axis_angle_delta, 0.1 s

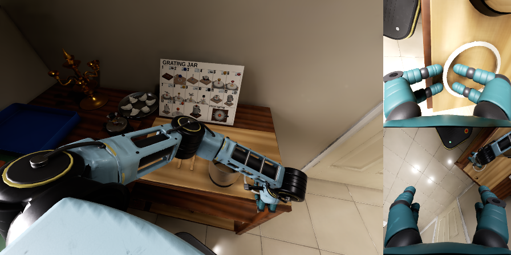R 365 -300 480, 0 0 -100, 48 88 0, 112, tips 19 -66 131, 19 66 131, -19 66 131, -19 -66 131. L 426 -74 5, 19 10 -98, 87 44 21, 15, tips 19 17 109, 19 -15 107, -19 -14 107, -19 17 109. Base. Head 33 49. Camera 119 41 618, 55 36 -75, 54 -84 0

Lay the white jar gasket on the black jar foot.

right position: 0.0 0.0 0.0; rotation: -0.21 0.98 -0.05 0.1; index: 0.0 0.0 0.0; middle: 0.0 0.0 0.0; ring: 0.0 0.0 0.0
left position: -0.1 0.0 -0.3; rotation: 1.00 -0.01 -0.03 0.1; gripper: 0.7; thumb: 0.0 -0.5 0.0; index: 0.0 0.3 0.2; middle: 0.0 0.2 0.2; ring: 0.0 -0.5 0.0
base: 0.0 0.0 0.0
